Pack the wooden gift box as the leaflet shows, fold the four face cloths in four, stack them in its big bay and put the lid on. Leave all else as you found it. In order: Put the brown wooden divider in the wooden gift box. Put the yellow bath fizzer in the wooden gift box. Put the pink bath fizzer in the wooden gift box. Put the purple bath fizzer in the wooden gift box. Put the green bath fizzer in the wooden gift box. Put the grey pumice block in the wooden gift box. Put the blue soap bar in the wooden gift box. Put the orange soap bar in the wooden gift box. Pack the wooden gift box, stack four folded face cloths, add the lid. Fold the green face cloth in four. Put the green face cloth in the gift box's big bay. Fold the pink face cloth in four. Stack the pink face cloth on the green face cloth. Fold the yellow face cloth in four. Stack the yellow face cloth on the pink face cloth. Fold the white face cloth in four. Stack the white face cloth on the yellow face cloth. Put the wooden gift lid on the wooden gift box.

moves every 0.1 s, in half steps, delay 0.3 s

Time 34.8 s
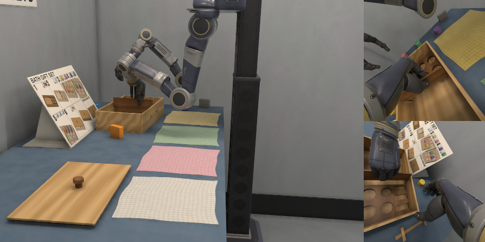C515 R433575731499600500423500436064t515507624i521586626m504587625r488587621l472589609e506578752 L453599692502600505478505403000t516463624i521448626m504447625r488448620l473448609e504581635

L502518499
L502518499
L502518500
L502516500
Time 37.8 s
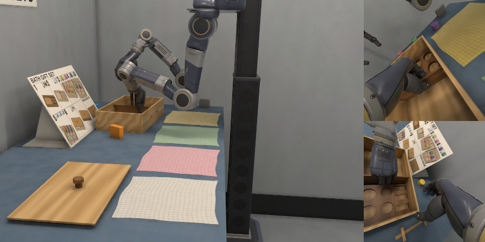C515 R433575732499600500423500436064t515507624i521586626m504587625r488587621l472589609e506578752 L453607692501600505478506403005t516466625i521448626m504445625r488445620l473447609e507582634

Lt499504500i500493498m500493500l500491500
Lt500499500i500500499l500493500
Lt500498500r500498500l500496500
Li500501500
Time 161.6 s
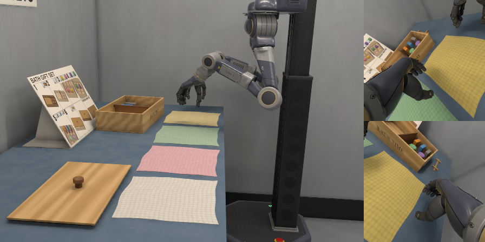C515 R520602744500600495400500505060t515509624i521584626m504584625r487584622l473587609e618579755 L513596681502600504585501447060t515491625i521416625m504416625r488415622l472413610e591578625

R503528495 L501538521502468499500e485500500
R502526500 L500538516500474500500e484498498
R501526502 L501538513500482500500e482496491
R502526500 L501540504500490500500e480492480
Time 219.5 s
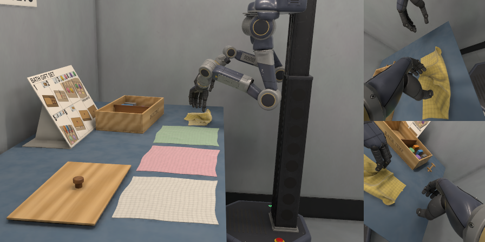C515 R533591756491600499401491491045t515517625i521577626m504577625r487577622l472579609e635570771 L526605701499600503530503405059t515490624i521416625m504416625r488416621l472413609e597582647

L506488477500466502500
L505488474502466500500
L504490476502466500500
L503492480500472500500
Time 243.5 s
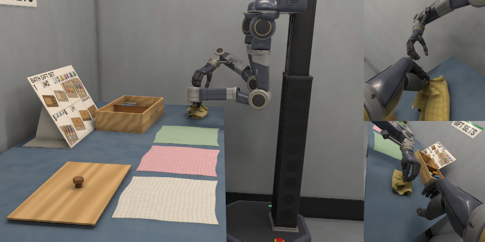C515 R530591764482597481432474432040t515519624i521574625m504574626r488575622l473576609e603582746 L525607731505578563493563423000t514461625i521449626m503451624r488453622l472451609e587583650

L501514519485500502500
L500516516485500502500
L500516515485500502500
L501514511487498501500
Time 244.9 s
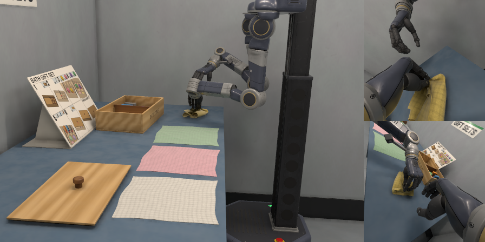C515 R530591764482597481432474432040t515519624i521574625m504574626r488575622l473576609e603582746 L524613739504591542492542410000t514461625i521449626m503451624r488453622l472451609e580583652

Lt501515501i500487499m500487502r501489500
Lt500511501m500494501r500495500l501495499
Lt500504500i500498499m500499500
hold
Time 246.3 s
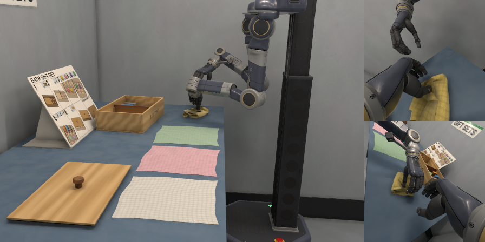C515 R530591764482597481432474432040t515519624i521574625m504574626r488575622l473576609e603582746 L524612739504591541492541409037t515479624i521427625m504427625r487427622l473424609e579583652

L502474484492486500500
L503474474488478499500
L504476468486474498500
L505476466486472497500
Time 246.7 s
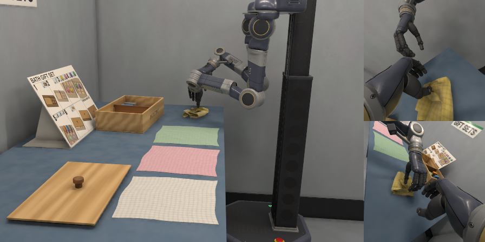C515 R530592764482597481432474432040t515519624i521574625m504574626r488575622l473576609e603582746 L524606738502593536495536407040t515480624i521426625m504425625r487426622l473423609e578583652

L503476466486470497500
L503476466486470498500
L504476468486470498500
L504478468486472498500
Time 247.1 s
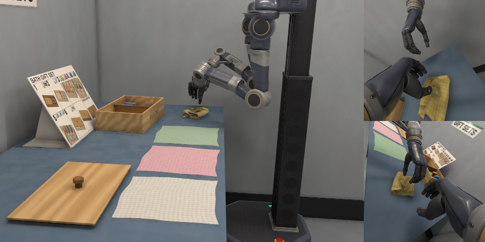C515 R530591764482597481432474432040t515519624i521574625m504574626r488575622l473576609e603582746 L524600731498596527515527405040t515480624i521425625m504425625r487426622l473423609e585583650

L503482474488478499500
L503486482492484498500
L502494490496490499500
hold
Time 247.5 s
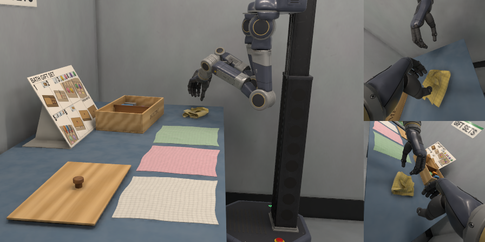C515 R530591764482597481432474432040t515519624i521574625m504574626r488575622l473576609e603582746 L525595723494599516536517408040t515480624i521425625m504425625r487426622l473423609e589583649

hold
hold
hold
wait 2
B500506500
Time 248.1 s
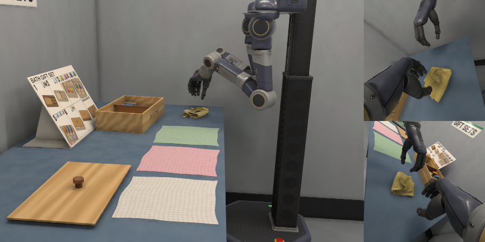C515 R530591764482597481432474432040t515519624i521574625m504574626r488575622l473576609e603582746 L525594722494599513542514410040t515480624i521425625m504425625r487426622l473423609e590583648

B500517500
B499530500
B499541501
B499550501
B499556500
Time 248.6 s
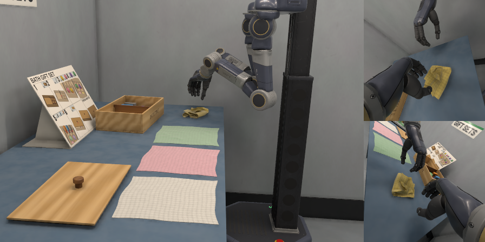C515 R529592760482596481432474432040t515519624i521574625m504574626r488575622l473576609e602582743 L525594718494599512542514410040t515480624i521425625m504425625r487426622l473423609e589583645

B499561500
B499563501
R500500498 B498563501
B498560501
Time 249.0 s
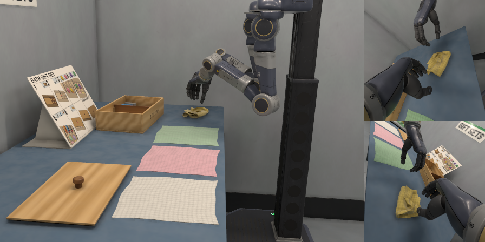C515 R528592736482597481432474432040t515519624i521574625m504574626r488575622l473576609e601582722 L523594694494599513542514410040t515480624i521425625m504425625r487426622l473423609e588583624

B499555500
B499548500
B499539501
B499528501
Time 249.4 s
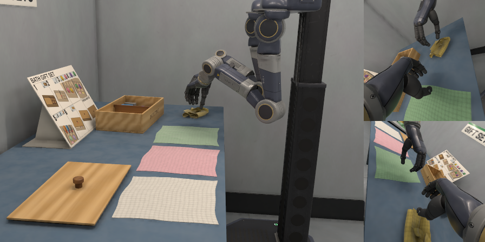C515 R525591708482597482432474432040t515519624i521574625m504574626r488575622l473576609e598582694 L521594666494599513542514411040t515480624i521425625m504425625r487426622l473423609e586583596

B500516500
hold
hold
hold
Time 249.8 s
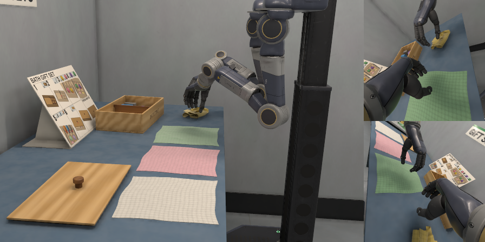C515 R524591692482597482432474431040t515519624i521574625m504574626r488575622l473576609e597582675 L520594650494599513542514411040t515480624i521425625m504425625r487426622l473423609e585583577

hold
hold
hold
hold
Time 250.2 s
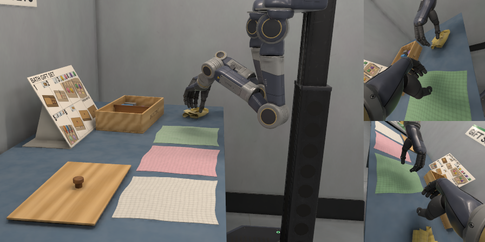C515 R524591693482597481432474432040t515519624i521574625m504574626r488575622l473576609e597582675 L520594651494599513542514411040t515480624i521425625m504425625r487426622l473423609e585583577

R499504496500506498500t500499500i500501500m500501500r500501500l500501500 L498502491500492500500t500501500i500499500m500499500r500499500l500499500
R495504486501514496500 L495502480500484498500
R491506477501522494500l500501500 L492504467499476496500
R490508475502528492500 L490504460499470496500
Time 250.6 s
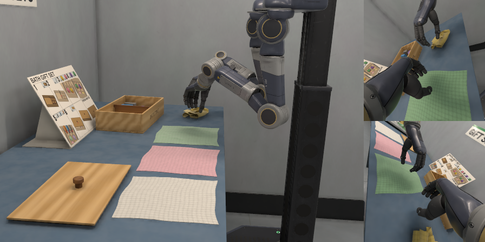C515 R524591693482597482431474432040t515519624i521574625m504574626r488575622l473576609e597582675 L520594650494599513543514411040t515480624i521425625m504425625r487426622l473423609e585583577

R489508472500532492500 L488504458499466496500
R489508472500532492500 L488504458499466498500
R489508472502530492500 L488504458499466498500
R488506474502530492500 L486506457499466496500
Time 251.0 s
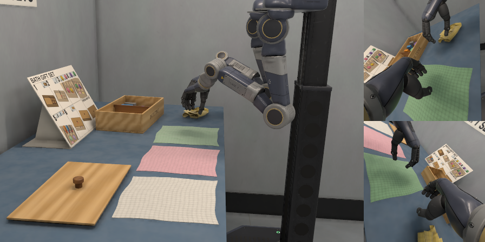C515 R522593687485598486417479448042t515518624i521575625m504575626r488576622l473577609e604580669 L517594642494599511563512423042t515481624i521425625m504425625r487425622l473422609e591582576

R489508472502532492500 L486506457499466496500
R487508472502532492500 L488506458499466496500
R487508472502530492500 L488504458499466496500
R488510474502530492500e518496509 L488504458499466496500
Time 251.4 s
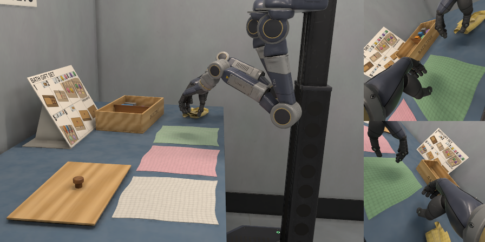C515 R519594682488599490407485466042t515518624i521575625m504575626r488576622l473577609e609578666 L514595633495599509579510440042t515481624i521425625m504425625r487425622l473422609e595581575

R487518470500530492500e518496511 L488508458499468498500
R486528465500528494500e514496503 L488514460499468498500
R485546461501524496500 L485536461499470496500
R486562457501518496500 L485558463499472496500
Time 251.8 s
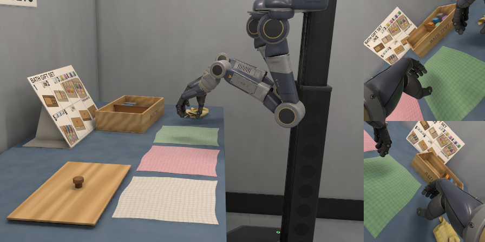C515 R516596676493599493401492489042t515518624i521575625m504575626r488576622l473577609e614576665 L512596624496600508592507462042t515481624i521425625m504425625r487425622l473422609e598580575

R487564462501514496500 L486566467499476498500
R491556471500512498500 L490568475498482500500
R496546484e503500503 L494556484500490500500
R499536496500502500500e505500505 L500542494
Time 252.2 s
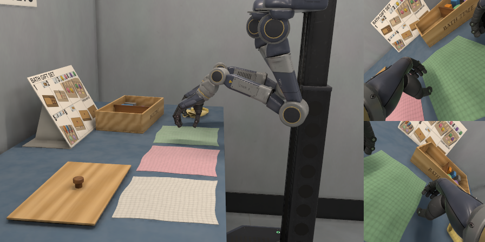C515 R513607667496600494400496505042t515518624i521575625m504575626r488576622l473577609e617575665 L508605615497600506599504484042t515481624i521425625m504424625r487425622l473422609e602579575

R502526500 L500530500
R502520500 L500522500
R502514500 L502514500
R500508500 L502508500
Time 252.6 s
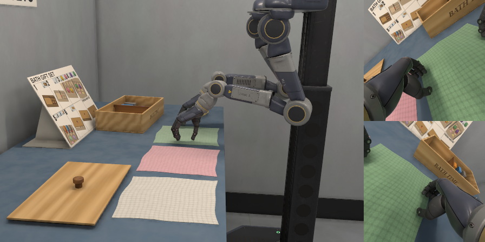C515 R512616664496600495401497510042t515518624i521575625m504575626r488576622l473577609e617575665 L507616612497600506599503490042t515481624i521425625m504424625r487425622l473422609e605578575

L502506500
Lt500501500
hold
L500506500
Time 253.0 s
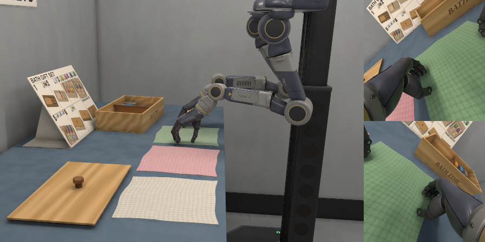C515 R512618664496600495401497510042t515518624i521575625m504575626r488576622l473577609e618574665 L507618612497600506599503490041t515481624i521425625m504424625r487425622l473422609e606578575

hold
Lt500501501
hold
Rt501500501
Rt501504501i500496500m500495500r500496500l500496500 Lt500497500i500503500m500504500r500505500l500504500
Rt500505500i500495500r500495500l500495500 Lt500495500i500504500m500505500r500506500l500505500
Rt500506500i500495500m500494500r500495500l500495500 Lt500494500i500504500m500505500r500506500l500505500
Rt500507500i500495500m500494500r500495500l500495500 Li500504500m500505500r500506500l500505500
Ri500495500m500494500r500495500l500495500 Lt500494500i500504501m500505500r500506500l500505500
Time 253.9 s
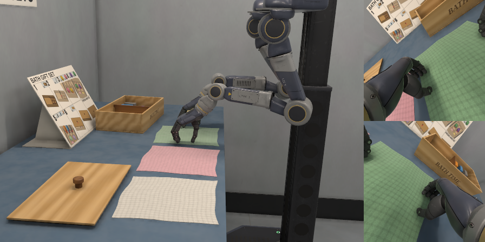C515 R512618664496600495401497510041t515519625i521574625m504574626r488575622l473577609e617574665 L507618612497600506599503490041t515481625i521425625m504425625r487426622l473423609e605578575

Rt500501500i500495500m500494500r500495500l500495500 Lt500498499i500504500m500505500r500506500l500505500
Rt501501499i500494500m500494500r500495500l500495500 Li500505500m500505500r500506500l500505500
Ri500494500m500494500r500495500l500495500 Li500506500m500505500r500506500l500505500
R500508502i500494500m500494500r500495500l500495500 Lt500498500i500505500m500505500r500506500l500505500
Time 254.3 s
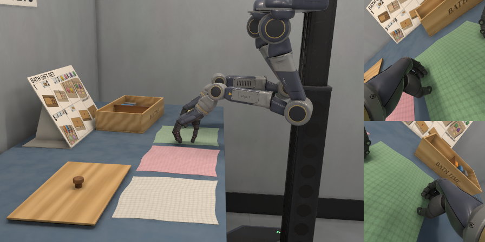C515 R513618664497600495401497510032t514520625i521568626m504566626r488568622l472570609e618574665 L507618612497600506599503490033t515479625i521430625m504432625r487434622l473430609e606578575

Ri500494500m500494500r500495500l500495500 Lt500498500i500506500m500506500r500506500l500505500
Ri500494500m500494500r500495500l500495500 Lt500498500i500506500m500506500r500506500l500505500
Rt500502500i500494500m500498499r500495500l500495500 Li500506500m500506500r500506500l500505500
Ri500494500r500495500l500495500 Li500506500m500507499r500506499l500505500
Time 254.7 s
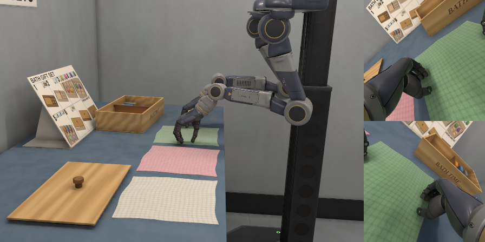C515 R512618664496600495401497510026t515519625i521560626m504560626r488562622l472564609e618574665 L507618612497600506599503490028t515480624i521437626m504438626r487441622l473436609e606578575

Ri500494499r500495500l500495500 Li500506500m500502499r500506499l500505500
Ri500493499r500495500l500495500 Li500506500l500505500
Rt500510499m500497499r500494500l501494500 Li500507499l500505500
Rt502523495i499490496m500493498 Lt500496500i500504499m500501500l500505500
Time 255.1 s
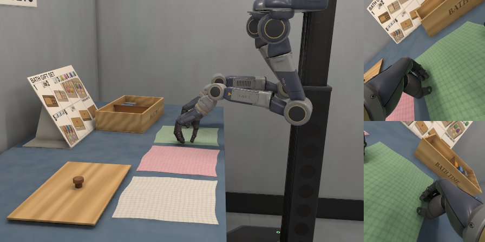C515 R512618664496600495401496510020t515521624i521554626m504558626r488556622l472557609e618574665 L507618612497600506599504490022t515480624i521444626m504442626r487449622l473442609e605578575

Rt503536488i498484492m501489496r500496500l501496500 Lt501483497i499508497m501505498
Rt504536485i498485492m501489496l500498500 Lt502470491i498513494m501509496l500503500
Rt504530487i498486492m501492497 Lt504461485i498517491m501513495
Rt505527488m500493498 Lt503471487
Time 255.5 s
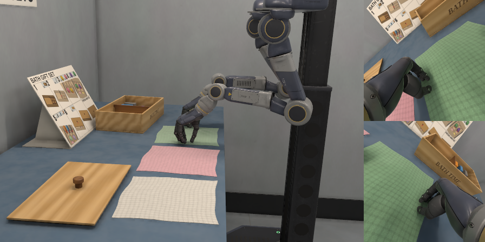C515 R513618664497600495401497510008t515526624i521544623m504555625r488549622l472551609e618574665 L507618612497600506599504490016t515478624i521451625m504443626r487453621l473448609e606578575

Rt505527488m500492498 Lm500506498
Rm500492497 Lt505474488i499517491m500507498
Rt506525488m501493497 Li498517491
Rm501494497 Lt505475488m501507497
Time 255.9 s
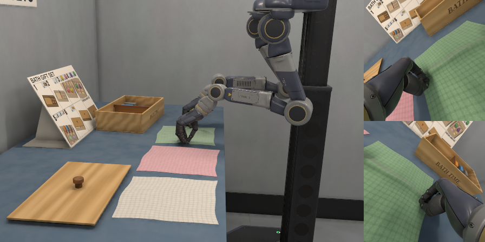C515 R512618664496600495401497510000t514538622i521544623m505548623r488547622l472549609e618574665 L507619612497600506599503490000t514462621i520455624m505452623r487453621l473451609e606578575

Rt505525488 Lt505475488m501506497
hold
hold
Rt504526487 L500504500m499506497
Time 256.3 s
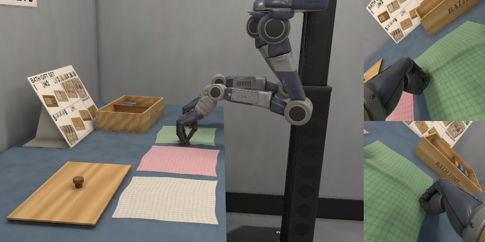C515 R512618665496600495401497510000t515541621i521546624m506545623r488547622l472549609e618574665 L507619612497600506599503490000t514459621i521454624m504455623r487453621l473451609e606578575

hold
Lm500506497
Lt505475487
Lt505475488
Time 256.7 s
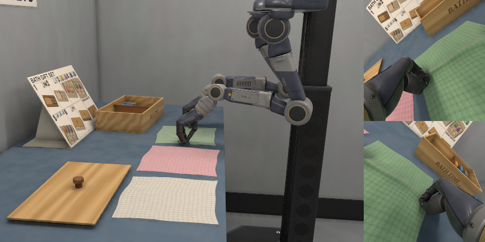C515 R512618665496600495401497510000t515541622i521547624m507545623r488547622l472549609e618574665 L507619612497600506599504490000t514459621i521453624m504456623r487453621l473451609e606578575

Lm499506497
hold
R500504500500500498500t503518492i498489495m498498499r499505501l498505501 Lt503481492i498511495m498501499r500495502l498495501
R498504500t501496500i500511502m498515503r498521502l497519503 L498504501499500498500t500503500i501488502m498485503r499480503l496481503
